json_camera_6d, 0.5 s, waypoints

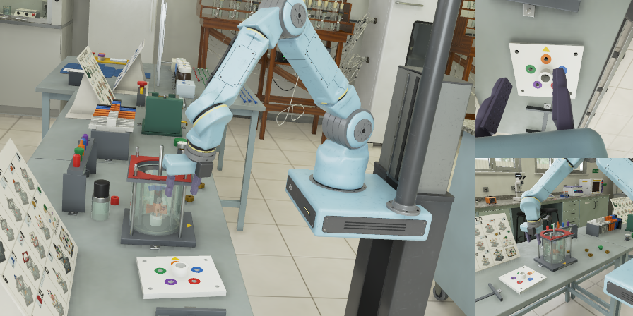R -104 72 1294, -23 85 47, 87 -4 49, 51. Base. Camera 1421, 12 -95 -29
{"arm": {"position": [-0.104, 0.072, 1.294], "rotation": [-0.438, -0.518, 0.735, 0.870, -0.038, 0.491], "gripper": 0.051}, "base": [0.000, 0.000, 0.000]}

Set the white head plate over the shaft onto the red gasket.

{"arm": {"position": [-0.107, 0.196, 1.262], "rotation": [-0.575, -0.469, 0.670, 0.787, -0.095, 0.609], "gripper": 0.051}, "base": [0.000, 0.000, 0.000]}
